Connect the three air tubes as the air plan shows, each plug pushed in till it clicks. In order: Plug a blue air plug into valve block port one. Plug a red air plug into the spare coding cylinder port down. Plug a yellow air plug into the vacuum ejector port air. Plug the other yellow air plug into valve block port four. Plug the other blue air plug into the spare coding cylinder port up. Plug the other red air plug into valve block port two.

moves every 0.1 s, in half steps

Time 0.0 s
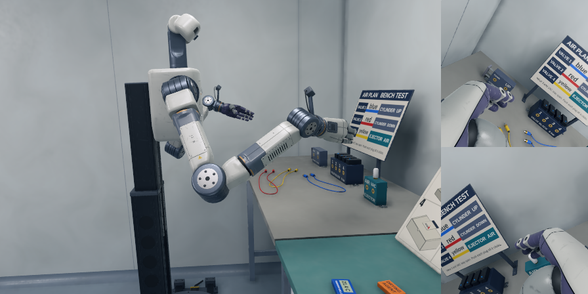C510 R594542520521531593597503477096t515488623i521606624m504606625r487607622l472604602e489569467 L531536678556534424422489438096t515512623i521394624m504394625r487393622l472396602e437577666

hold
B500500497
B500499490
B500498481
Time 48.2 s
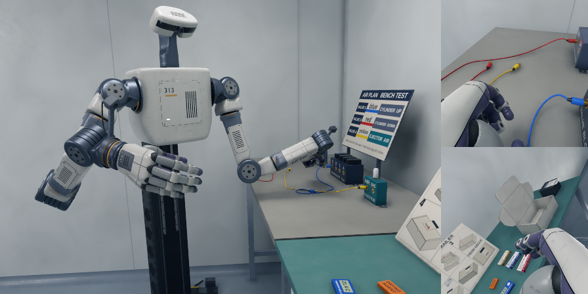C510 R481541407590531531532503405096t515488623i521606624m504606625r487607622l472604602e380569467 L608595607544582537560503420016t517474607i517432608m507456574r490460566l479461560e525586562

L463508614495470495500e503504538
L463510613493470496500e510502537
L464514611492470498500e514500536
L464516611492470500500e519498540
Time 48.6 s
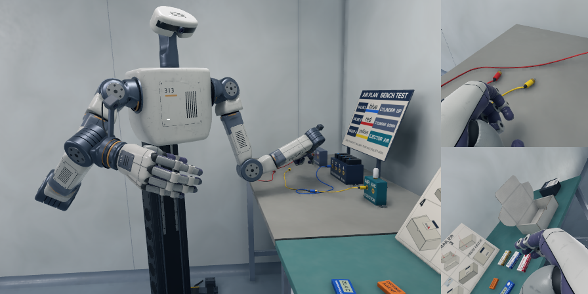C510 R481542407590531531532503405096t515488623i521606624m504606625r487607622l472604602e380569467 L601598630538582542575498434016t517474607i517432608m507456574r490460566l479461560e526586570

L465518611489472502500e524494545
L465520611489472502500e538488532
L467524605488472505500e546484523
L472530594488472507500
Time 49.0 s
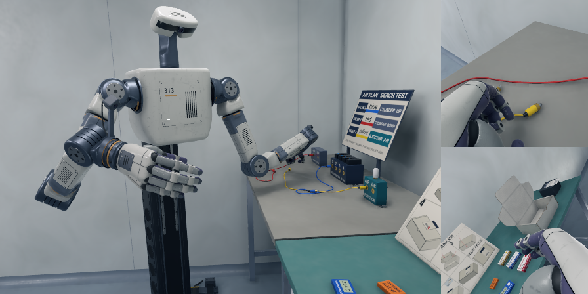C510 R481541407590531531532503405096t515488623i521606624m504606625r487607622l472604602e380569467 L594602649530586542585495448016t517474607i517432608m507456574r490460566l479461560e533584577

L477532579488472509500
L483532562488474509500
L490530541489476512500
L495526521489478512500e549472512
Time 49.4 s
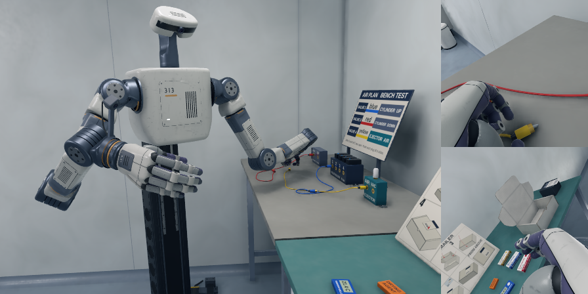C510 R481541407590531531532503405096t515488623i521606624m504606625r487607622l472604602e380569467 L590609663515591538594499467016t517474607i517432608m507456574r490460566l479461560e542580585

L498516508492486508500e540478495
hold
hold
L500500500
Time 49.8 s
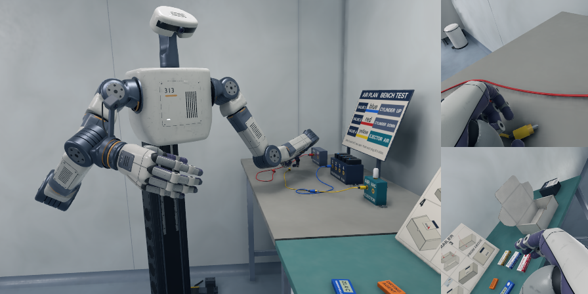C510 R481542407590531531532503405096t515488623i521606624m504606625r487607622l472604602e380569467 L590610663511593536596500471016t517474607i517432608m507456574r490460566l479461560e547577584

hold
L500504500
L497514503500498500500
L496526509
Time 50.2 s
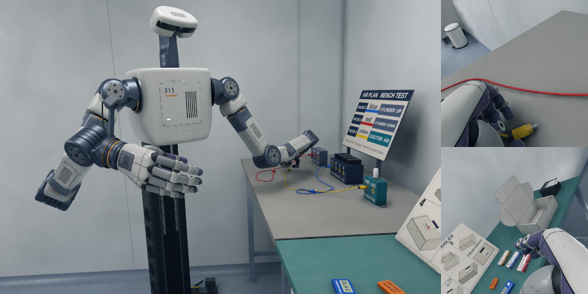C510 R481542407590531531532503405096t515488623i521606624m504606625r487607622l472604602e380569467 L589612664511593536596500472016t517474607i517432608m507456574r490460566l479461560e547577584

L496530507
L499528504
L500516500
L500506500
